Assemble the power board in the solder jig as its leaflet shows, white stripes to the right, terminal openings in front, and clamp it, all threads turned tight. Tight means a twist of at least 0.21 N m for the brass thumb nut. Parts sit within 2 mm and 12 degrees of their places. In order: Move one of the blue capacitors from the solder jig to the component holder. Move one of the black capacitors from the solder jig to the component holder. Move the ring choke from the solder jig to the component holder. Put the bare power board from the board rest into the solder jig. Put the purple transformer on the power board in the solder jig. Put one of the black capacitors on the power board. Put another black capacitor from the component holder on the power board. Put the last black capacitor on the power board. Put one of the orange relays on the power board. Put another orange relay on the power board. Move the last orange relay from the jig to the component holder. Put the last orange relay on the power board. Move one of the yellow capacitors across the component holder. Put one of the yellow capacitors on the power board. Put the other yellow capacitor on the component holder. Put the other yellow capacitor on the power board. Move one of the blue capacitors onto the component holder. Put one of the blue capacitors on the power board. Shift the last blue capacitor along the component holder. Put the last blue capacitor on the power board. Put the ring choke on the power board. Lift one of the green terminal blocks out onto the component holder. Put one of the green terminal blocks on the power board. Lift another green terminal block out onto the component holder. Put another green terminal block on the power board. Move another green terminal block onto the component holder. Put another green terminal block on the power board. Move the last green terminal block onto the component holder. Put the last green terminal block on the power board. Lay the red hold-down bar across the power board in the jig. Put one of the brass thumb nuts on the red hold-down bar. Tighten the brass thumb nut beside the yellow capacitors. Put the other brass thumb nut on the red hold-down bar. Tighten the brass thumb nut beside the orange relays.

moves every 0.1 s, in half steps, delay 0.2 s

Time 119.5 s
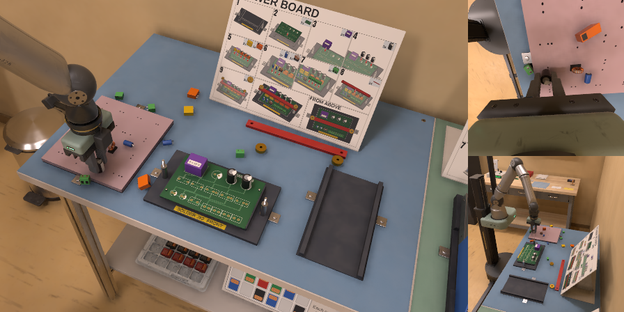C549 R432684400499600499538501592021e376560373

R502500502494500504500
R502500502494498504500
R502500502494498504500
R502500502492500503500
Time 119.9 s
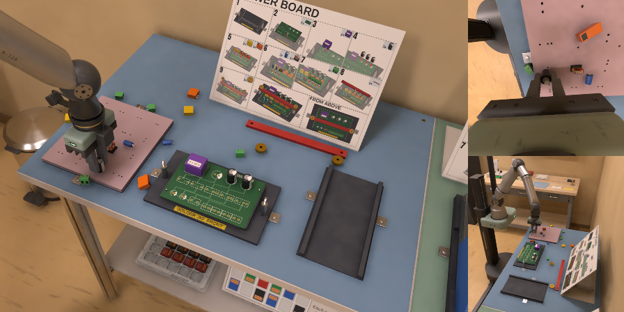C549 R432684400497600493538508592021e376562376

R502500502492500503500
R502500502492500501500e495514520
R502500504494498502500
R502500504494498504500
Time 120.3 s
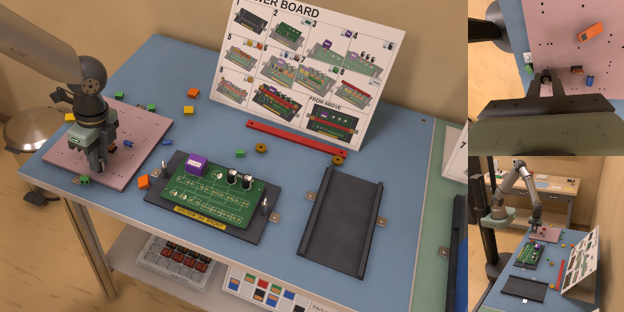C549 R432684400494599487538515591021e375564379

R502500504492500503500
R502500504492500501500
R502500504494500502500
R502500504494500504500
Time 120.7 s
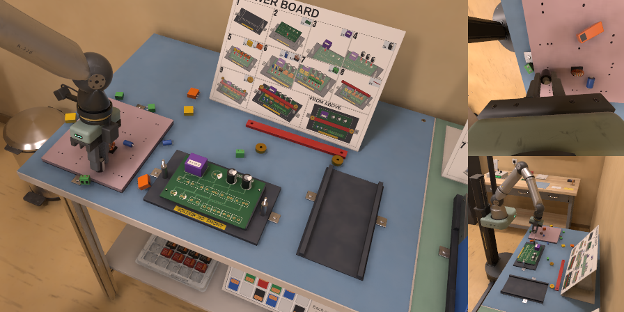C549 R432684401492598481538521590021e376567383

R502500504492498501500
hold
R502500504
R502500504500500502500
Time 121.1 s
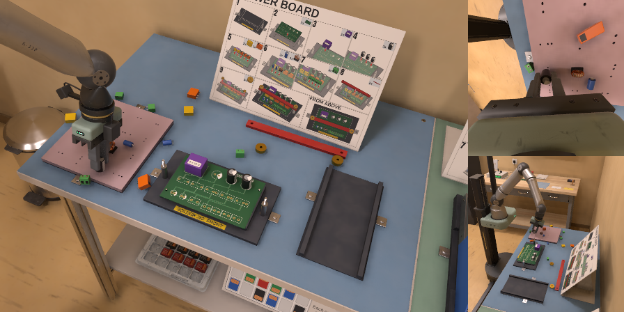C549 R432684401491597476537525589021e376568384

hold
hold
R502500504500500502500
R502502504498502502500
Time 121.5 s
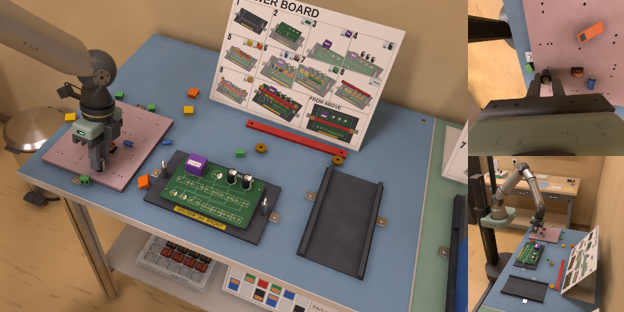C549 R432684401490597476537526589021e376569385

hold
R502502504498500502500
hold
hold
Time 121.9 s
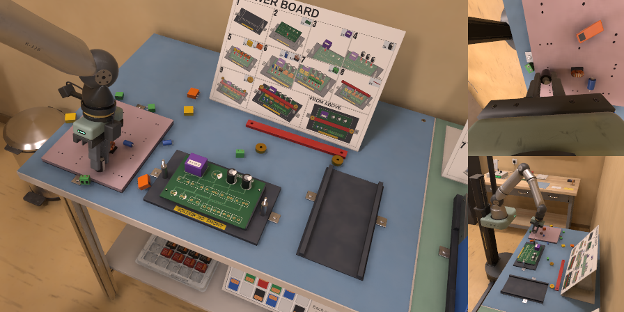C549 R432684401488596475538527588021e376569385

R502502504498498500500
R502502504496498502500
hold
hold
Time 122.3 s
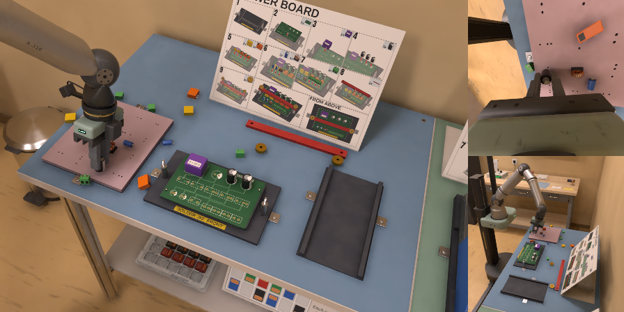C549 R432684401488596474538529588021e376570386

R502502504498500502500
hold
R502502504498498500500
R502502504498498500500
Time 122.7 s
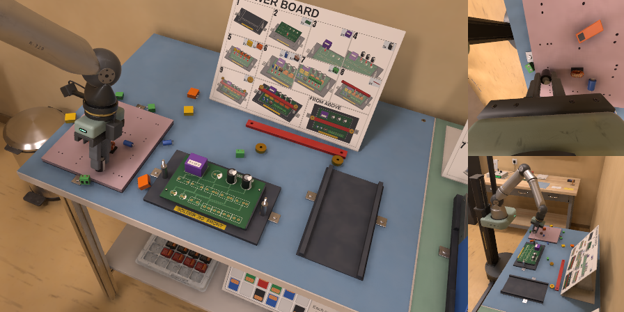C549 R432684401487595473538530588021e377570387

R502502504496500502500
hold
hold
R502502504498498502500
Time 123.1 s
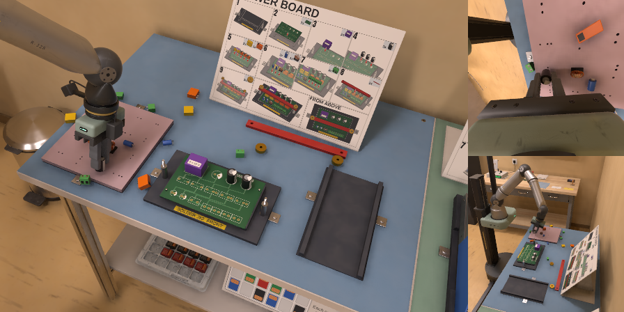C549 R432684401486595471537532587021e377571387

hold
hold
hold
hold
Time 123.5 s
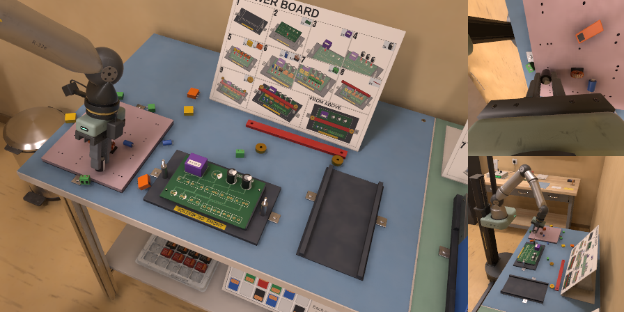C549 R432684401486594470537533587021e377572388

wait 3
R502502504
R502502504498498500500
hold
R502502504498500500500
R502502504498500500500
